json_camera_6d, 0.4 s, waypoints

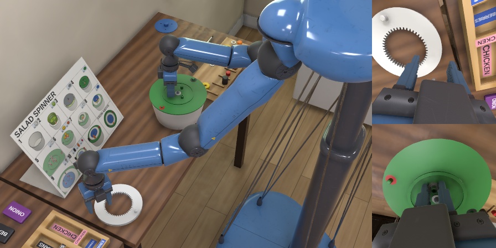R -58 -125 1913, 0 67 74, -1 -74 67, 20. L -287 265 1651, -1 67 74, -86 37 -35, 56. Base. Camera 1458, 0 -67 -74
{"right": {"position": [-0.058, -0.125, 1.913], "rotation": [-1.000, 0.005, -0.004, -0.007, -0.742, 0.671], "gripper": 0.020}, "left": {"position": [-0.287, 0.265, 1.651], "rotation": [0.509, 0.641, -0.574, -0.861, 0.374, -0.345], "gripper": 0.056}, "base": [0.000, 0.000, 0.000]}

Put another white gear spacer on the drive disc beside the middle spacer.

{"right": {"position": [-0.057, -0.125, 1.913], "rotation": [-1.000, -0.002, 0.000, 0.002, -0.737, 0.676], "gripper": 0.035}, "left": {"position": [-0.288, 0.265, 1.651], "rotation": [0.509, 0.641, -0.574, -0.861, 0.374, -0.345], "gripper": 0.056}, "base": [0.000, 0.000, 0.000]}
